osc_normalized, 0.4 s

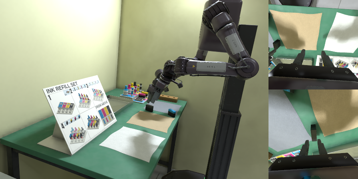R 405 -11 76, 29 -11 -95, 36 93 0, 28. L 319 253 171, 34 -3 -94, 8 100 0, 55. Base. Camera 106 1344 499, 29 -93 -25, -94 -32 9

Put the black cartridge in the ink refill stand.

[-0.014, 0.035, -0.006, -0.002, 0.000, -0.006, 0.49, 0.000, 0.002, -0.001, 0.000, 0.000, 0.000, 0.01, 0.000, 0.000, 0.000]
